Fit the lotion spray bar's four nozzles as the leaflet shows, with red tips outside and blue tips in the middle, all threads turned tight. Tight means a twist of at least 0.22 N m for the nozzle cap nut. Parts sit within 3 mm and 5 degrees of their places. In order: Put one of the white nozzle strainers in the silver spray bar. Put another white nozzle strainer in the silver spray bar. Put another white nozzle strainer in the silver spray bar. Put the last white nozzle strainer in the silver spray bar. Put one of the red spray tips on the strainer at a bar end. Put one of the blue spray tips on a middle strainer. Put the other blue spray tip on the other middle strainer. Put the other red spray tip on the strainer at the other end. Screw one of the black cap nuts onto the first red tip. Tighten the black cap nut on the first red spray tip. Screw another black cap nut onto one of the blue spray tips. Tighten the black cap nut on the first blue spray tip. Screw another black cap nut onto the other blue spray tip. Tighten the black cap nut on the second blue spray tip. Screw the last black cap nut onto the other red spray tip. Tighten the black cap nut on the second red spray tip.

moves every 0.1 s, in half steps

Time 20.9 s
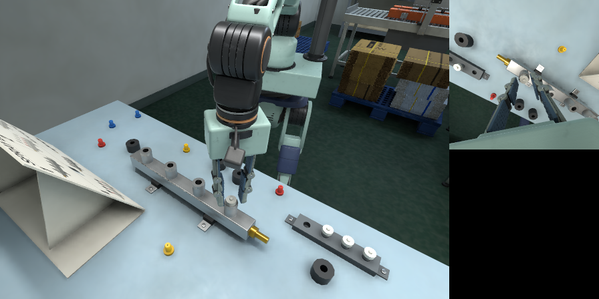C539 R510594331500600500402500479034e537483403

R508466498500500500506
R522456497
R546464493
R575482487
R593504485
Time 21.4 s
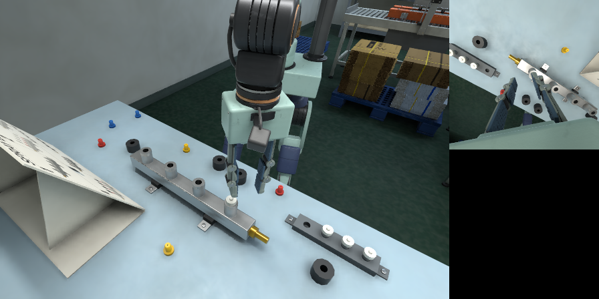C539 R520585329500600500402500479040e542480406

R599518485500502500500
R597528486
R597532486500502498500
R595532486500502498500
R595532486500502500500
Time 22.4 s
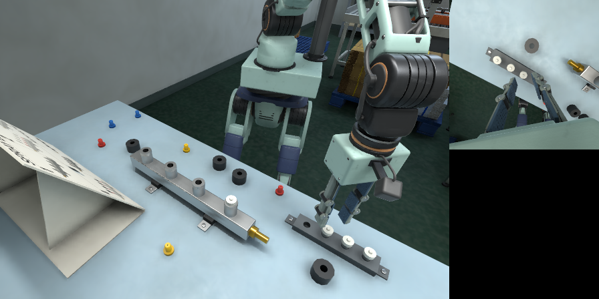C539 R562600323500600500402500482040e561487399

hold
hold
R500500500
hold
hold
R500516500
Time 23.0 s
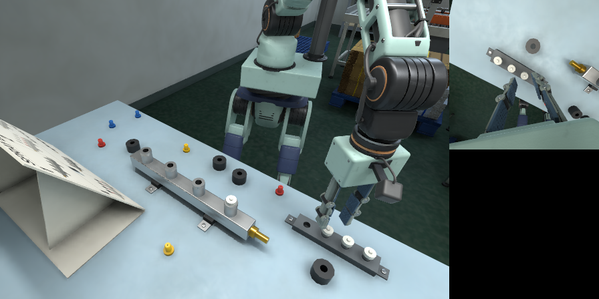C539 R562601323500600500402500482040e561488399

R500534500
R500538502e510516489
R500530500
R500516500
hold
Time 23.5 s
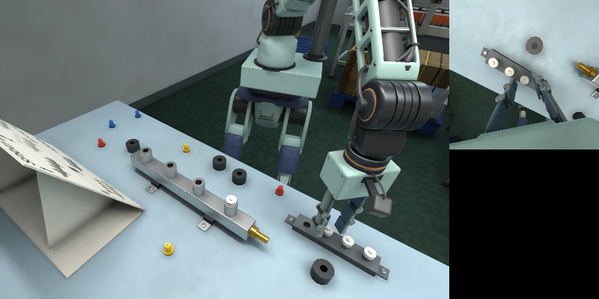C539 R562608323500600500402500482040e562491396

hold
hold
hold
R500500500500502500460
hold
hold
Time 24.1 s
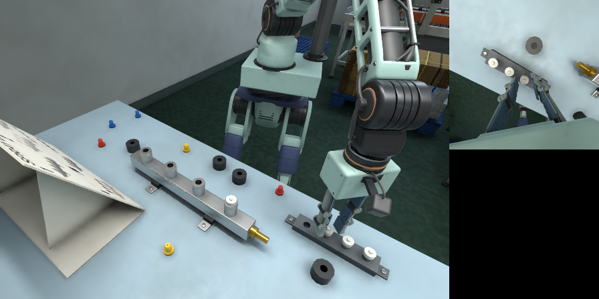C539 R562608323500600500401500483027e562491397

hold
hold
hold
R500494500
R500482500
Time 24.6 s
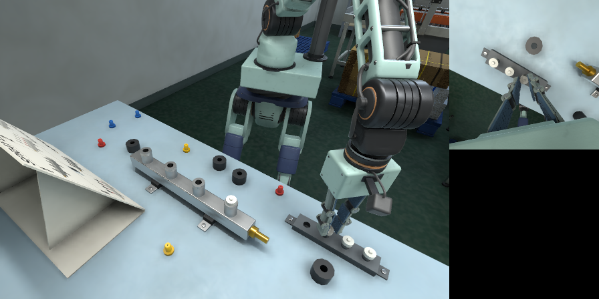C539 R562607323500600500401500483021e562491397

R498458500
R498432500
R492414502
R479406507
R458414512
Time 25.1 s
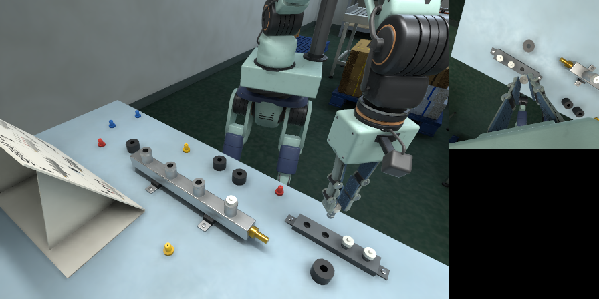C539 R560589324500600500401500483021e560482403

R436428517
R421450523
R408466528
R404482530
R404492530
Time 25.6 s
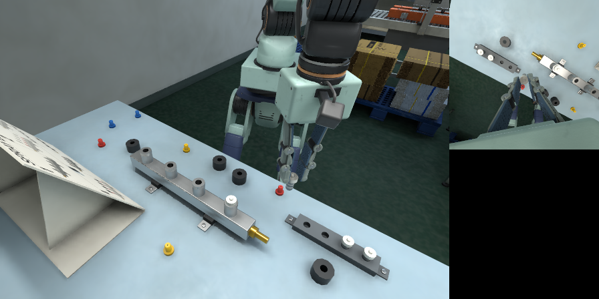C539 R535576331501600500401501483021e550474411

R402496529500498502500
R402498529
R400500529
R402502529
R404506529
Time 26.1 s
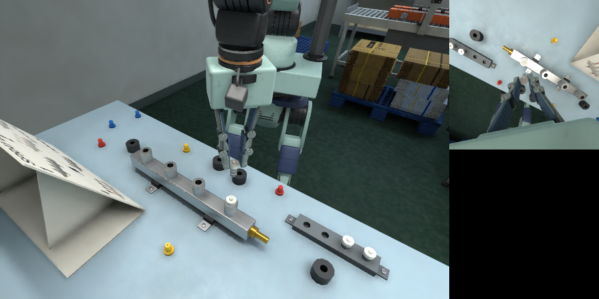C539 R508576339500600500402500482021e539473414

R408514528
R423522524e474510496
R441530520
R466530512
R484524504
